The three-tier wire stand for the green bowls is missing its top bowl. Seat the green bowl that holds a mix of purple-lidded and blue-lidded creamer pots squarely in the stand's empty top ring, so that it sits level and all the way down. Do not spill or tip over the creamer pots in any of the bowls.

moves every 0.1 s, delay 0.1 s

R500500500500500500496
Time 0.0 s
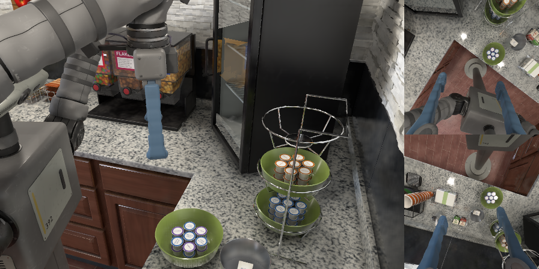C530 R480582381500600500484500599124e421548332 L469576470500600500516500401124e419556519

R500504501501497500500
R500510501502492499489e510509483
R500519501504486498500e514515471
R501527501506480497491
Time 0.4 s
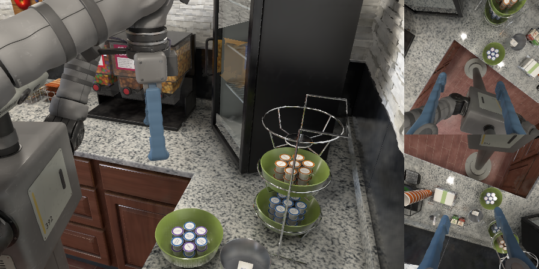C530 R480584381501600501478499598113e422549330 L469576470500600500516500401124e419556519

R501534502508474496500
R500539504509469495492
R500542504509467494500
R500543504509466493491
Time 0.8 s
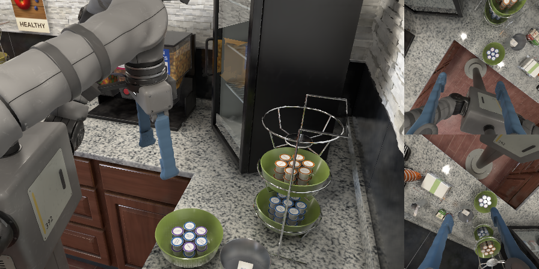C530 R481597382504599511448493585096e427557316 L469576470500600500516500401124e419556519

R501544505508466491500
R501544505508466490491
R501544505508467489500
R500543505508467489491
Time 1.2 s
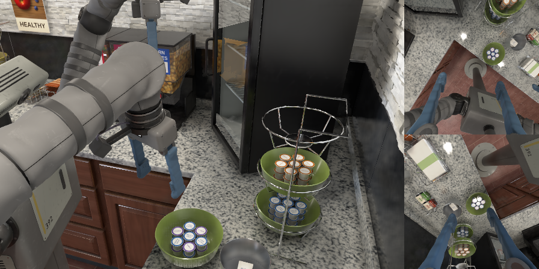C530 R481612384508597523417494556078e431568303 L469576470500600500516500401124e419556519

R501543505508467488500
R501543505507468487491
R501544505507468485500
R501544506506469484491e502534476
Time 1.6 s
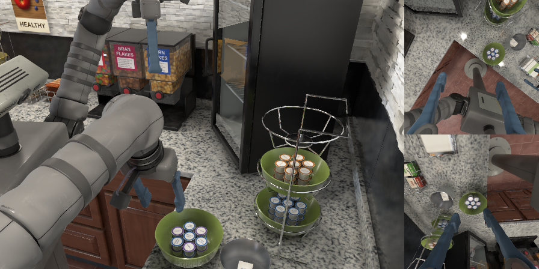C530 R481628386511593535402505518060e434580292 L469576470500600500516500401124e419556519

R501543506506469483500e501533478
R501543507506469482491e500533480
R501543507506470481500
R502543507505471480493
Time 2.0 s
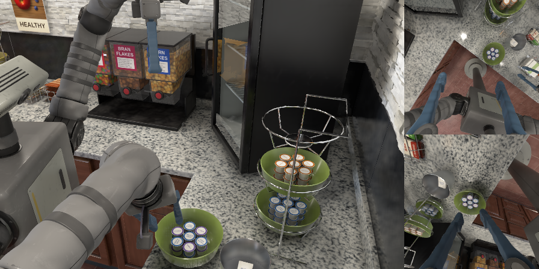C530 R482643388515588546405526481042e435592284 L469576470500600500516500401124e419556519

R502543508505471480500
R502543509505472479500
R502542509505473478500
R502541509504474477500
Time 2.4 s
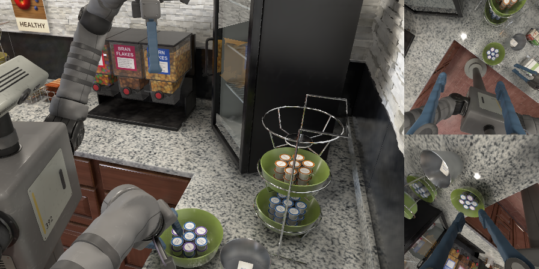C530 R483657391517582555423546456035e436605279 L469576470500600500516500401124e419556519

R502538509503476478500
R502534509503479480500e501522495
R502529509503483482500e502518497
R502524509502486484500e503515499
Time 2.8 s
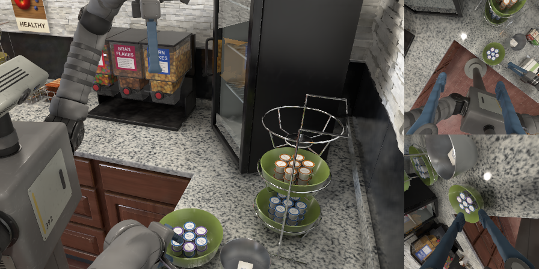C530 R483671394520574564454565439035e436615276 L469576470500600500516500401124e419556519

R502520507502488487500e503513500
R502515506501491490500
R501510503501494494500
R500505502
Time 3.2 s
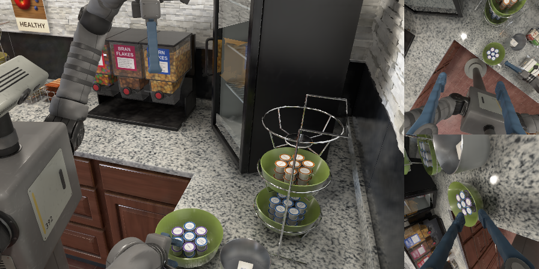C530 R484679397522569569478573435035e437619276 L469576470500600500516500401124e419556519

hold
hold
R500501501
R501506503
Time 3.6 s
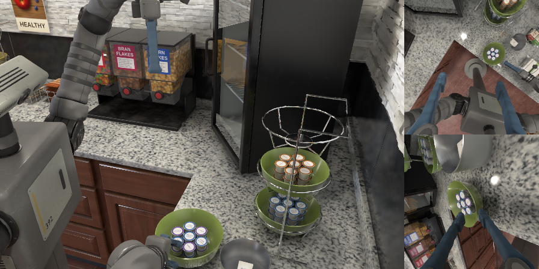C530 R484680397521568570479573435035e438620276 L469576470500600500516500401124e419556519

R502512506
R503519510
R503523512
R504522512
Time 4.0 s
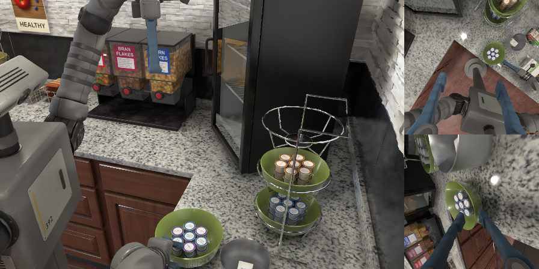C530 R485684400521568570479573435035e440622278 L469576470500600500516500401124e419556519

R503520510
R503517508
R502514507
R501510505
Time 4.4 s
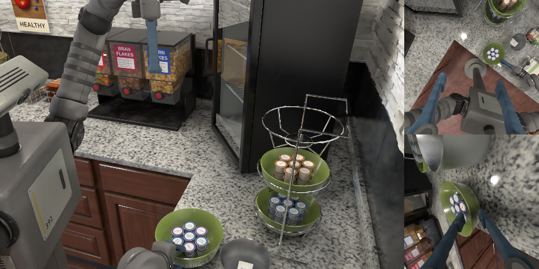C530 R486690403521568570479573435035e445625281 L469576470500600500516500401124e419556519

R501506504
R501503502
hold
hold
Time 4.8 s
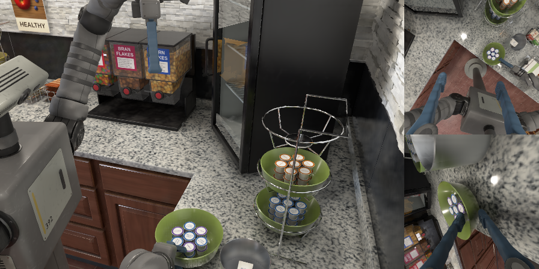C530 R486693404521568570479573435035e447627282 L469576470500600500516500401124e419556519

R500500500500500499480
hold
hold
hold
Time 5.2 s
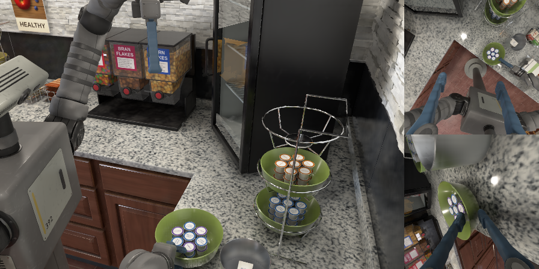C530 R487693405522568570480573435024e447627282 L469576470500600500516500401124e419556519

hold
hold
R500500500500500500493
hold
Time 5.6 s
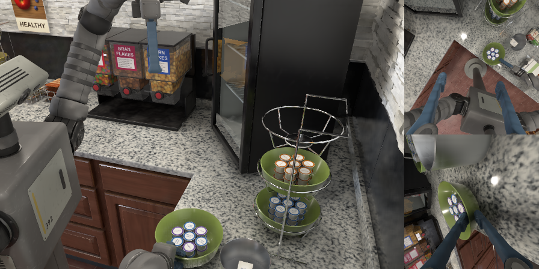C530 R487693405522568570480573435015e447627282 L469576470500600500516500401124e419556519

hold
hold
hold
R500500500501500500490
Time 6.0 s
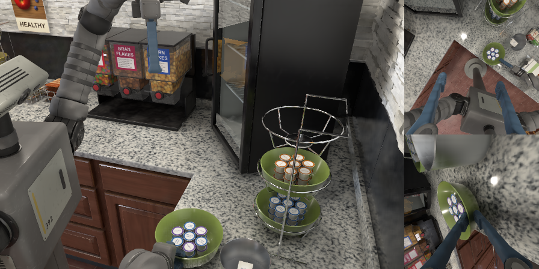C530 R486693404522569569480573434012e447627282 L469576470500600500516500401124e419556519

hold
hold
hold
R500496500e499496499
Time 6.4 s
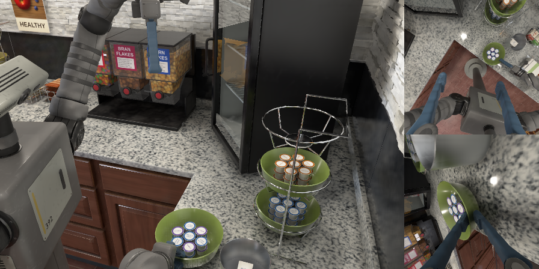C530 R486694404522569569480572434011e447627283 L469576470500600500516500401124e419556519

R500491500
R500484500
R500479500
R500482500
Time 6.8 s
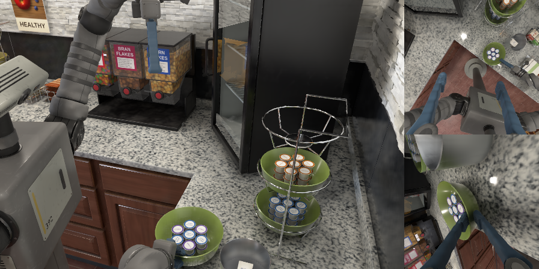C530 R486692404521570569479572434011e447625283 L469576470500600500516500401124e419556519

R500488500
hold
hold
R500498500503500499500
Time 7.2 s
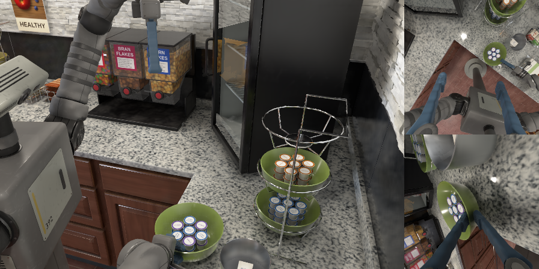C530 R486687404521569569479572434011e447623282 L469576470500600500516500401124e419556519

hold
hold
R500490501502502499500
R500479503502504499500
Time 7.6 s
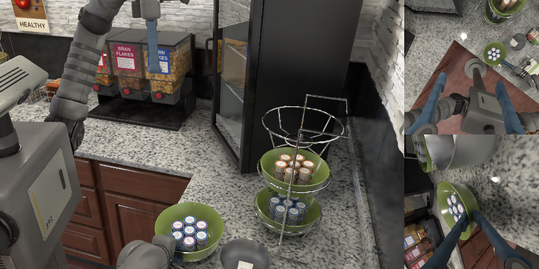C530 R486687404522569569480573434011e446623282 L469576470500600500516500401124e419556519

R499465505502506499500e499483502
R498456507503508499500
R498447509503509499500
R498441510502510500500
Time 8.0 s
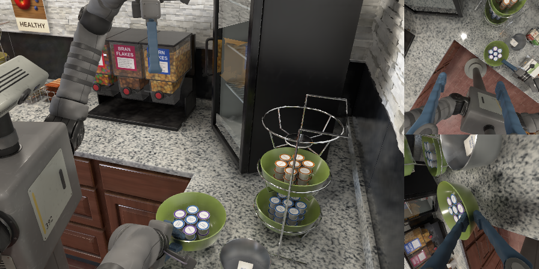C530 R486675406528569567474573436011e446618283 L469576470500600500516500401124e419556519

R500437512502511499500e502463513
R502436514502511499500
R506437516503511499500
R510438519503511499500
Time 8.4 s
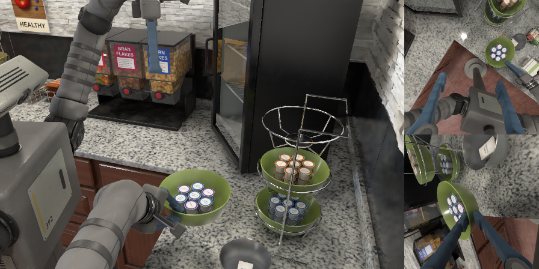C530 R486654410537570562465572440011e447605287 L469576470500600500516500401124e419556519

R514440522503511498500e506461529
R515441524503510498500
R516441524503510498500
R516441524503510498500
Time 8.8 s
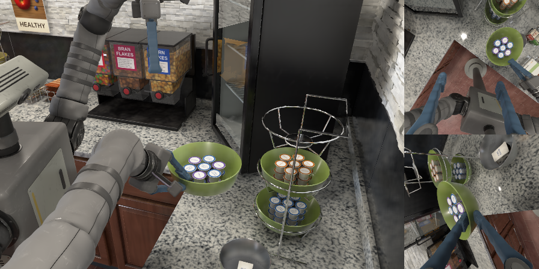C530 R491633418544570557457572445011e449591297 L469576470500600500516500401124e419556519

R516441525503510498500
R516441525503510498500
R516441525503510497500e494464539
R517442524502511497500
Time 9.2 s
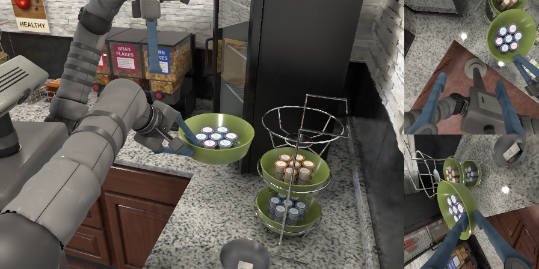C530 R497613427551569551450572451011e450579310 L469576470500600500516500401124e419556519

R520443524502511497500
R526448523502511497500
R539461519503510498500
R551475515503508498500
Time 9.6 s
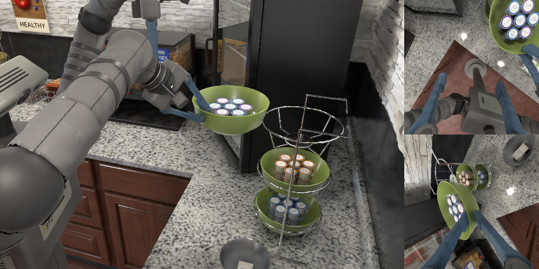C530 R505595435557569543445572458011e447567325 L469576470500600500516500401124e419556519

R558488511502507497500
R558496508502507497500
R553500506501506497500
R548500505501505498500
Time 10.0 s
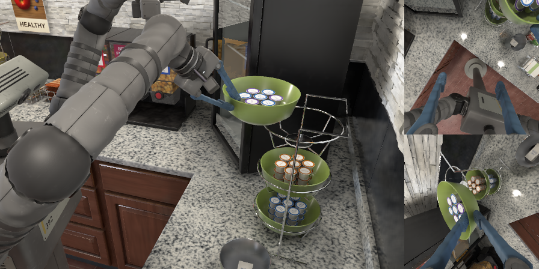C530 R522591439561569539441572463011e452567338 L469576470500600500516500401124e419556519

R542500504501504498500
R535500504501504497500
R528499503501503497500
R521499502
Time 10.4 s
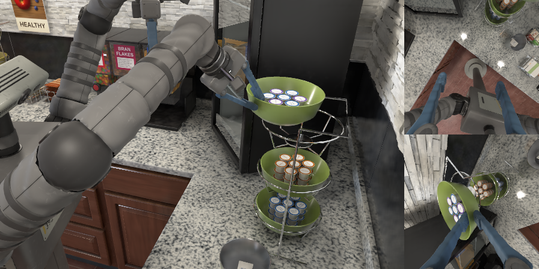C530 R539591440563569535439572467011e457570347 L469576470500600500516500401124e419556519

R513498500502501498500
hold
hold
R501498500
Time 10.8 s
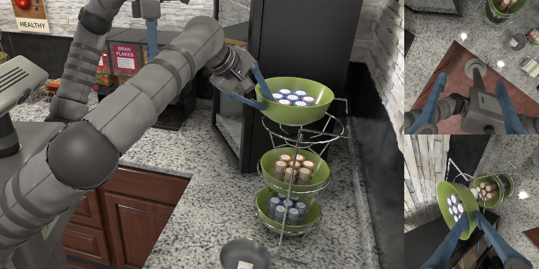C530 R543592441564569535439573468011e458572351 L469576470500600500516500401124e419556519

R500498500500500497500
R500498500
hold
R501499500
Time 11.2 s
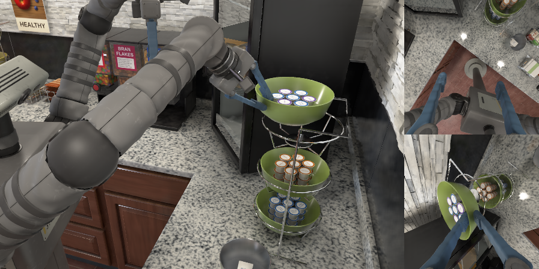C530 R543592441564568534440573467011e458572351 L469576470500600500516500401124e419556519

R504503500500500499500
R508508500500501499500
R512513500499501499500
R515515500499501499500
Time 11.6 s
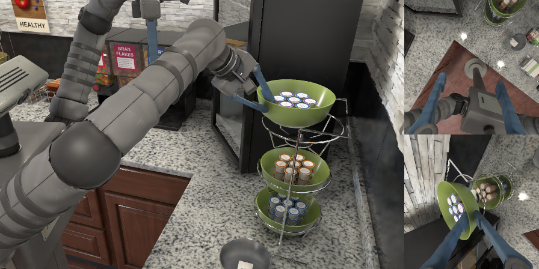C530 R545594441564569533439572467011e459572352 L469576470500600500516500401124e419556519

R515517500499501500500
R514517501499501501500
R511517501498501502500
R508515501498500503500
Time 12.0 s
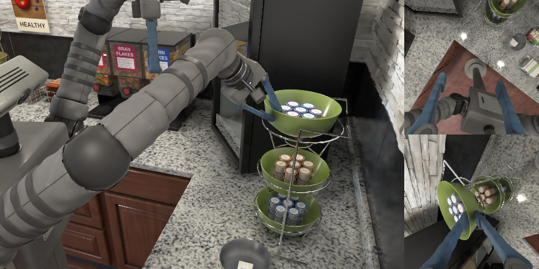C530 R550600441562572531437569466011e462576355 L469576470500600500516500401124e419556519

R505513501497500503500
R504510501498500503500
R503508501498500502500
R502505501499500501500
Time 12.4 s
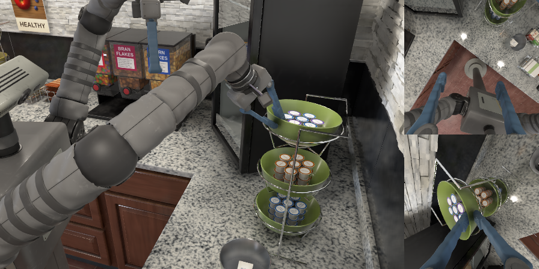C530 R552606441557577528432564463011e463578360 L469576470500600500516500401124e419556519

hold
R500500501
hold
hold
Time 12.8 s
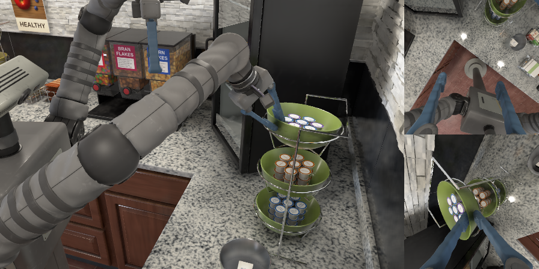C530 R552607441556578527431562462011e464579362 L469576470500600500516500401124e419556519

hold
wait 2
R501497500
hold
R501497500
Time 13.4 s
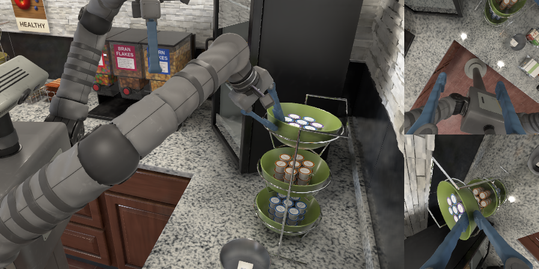C530 R552607441556578527431562462011e464579362 L469576470500600500516500401124e419556519

hold
hold
R501499500500500500510
R501499500500500500505
hold
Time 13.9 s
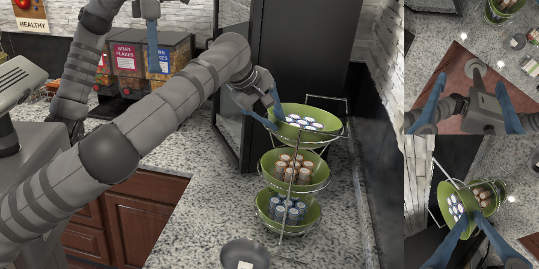C530 R552607441555579527431561462011e464579363 L469576470500600500516500401124e419556519

hold
hold
R500500500500500500503
R499499500500500500506
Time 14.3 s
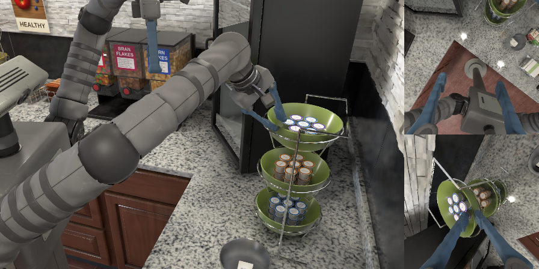C530 R552607441556578527431562462016e464579363 L469576470500600500516500401124e419556519

R498498500
R497498499500500500505
R497498498
R496497498500500500504
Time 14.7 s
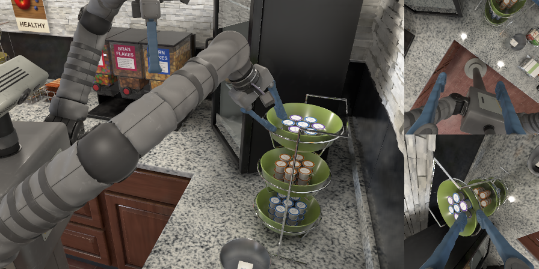C530 R552606441556578527431562462025e463579363 L469576470500600500516500401124e419556519

R495495497
R490492495500500500503
R484490491
R475487486500500500507
